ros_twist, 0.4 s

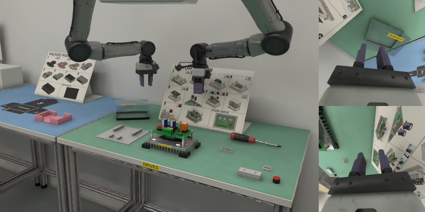R 311 -111 1033, 0 0 -100, 99 11 0, 35. L 365 172 1029, 0 0 -100, -64 77 0, 30. Base. Camera -1020 -441 1349, 89 35 -28, 37 -93 1

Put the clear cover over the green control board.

right_twist: {linear: {x: 0.000, y: 0.000, z: 0.000}, angular: {x: 0.00, y: 0.00, z: 0.00}}
right_gripper: {position: 0.035}
left_twist: {linear: {x: 0.000, y: 0.000, z: 0.000}, angular: {x: 0.00, y: 0.00, z: 0.00}}
left_gripper: {position: 0.030}
cmd_vel: {linear: {x: 0.032, y: 0.248}, angular: {z: -0.402}}
